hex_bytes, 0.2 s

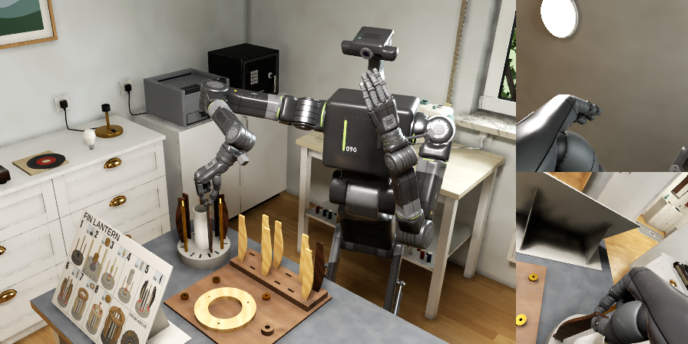R -155 794 1411, -3 100 -2, -95 -4 -30, 0, tips 15 40 125, 16 56 126, 7 45 63, -10 42 56, -22 42 51. L 327 431 1433, -34 -53 78, 22 76 61, 96, tips 15 12 123, 21 -106 124, 4 -106 125, -13 -107 122, -28 -104 102. Base. Camera 1885, 0 44 90, 100 0 0

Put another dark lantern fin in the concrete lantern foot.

78B7FE893800800800FFF80080080080080080080080080080080080080080080080780780A800800800000800800800800800800800800800800800800800800800800800800
